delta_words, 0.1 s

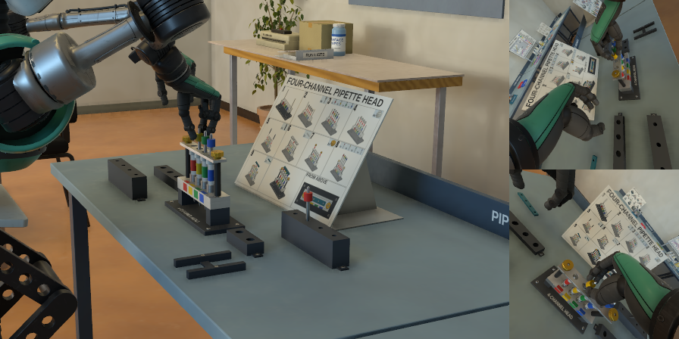R -118 364 1766, 4 100 0, 76 -3 65, 10, tips 15 33 124, 24 57 125, 6 59 125, -10 41 61, -22 40 55. L -187 327 1959, 0 100 0, -82 0 57, 37, tips 15 -21 124, 24 -73 125, 6 -73 125, -10 -40 66, -21 -39 60. Base. Camera 548, 0 24 97, 100 0 0

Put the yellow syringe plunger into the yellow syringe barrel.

R open 2t500499500i500502500m500502500r500500500l500500500 L right 0 close 1t500500500i500500500m499500500r500500499l500500500 B500500500
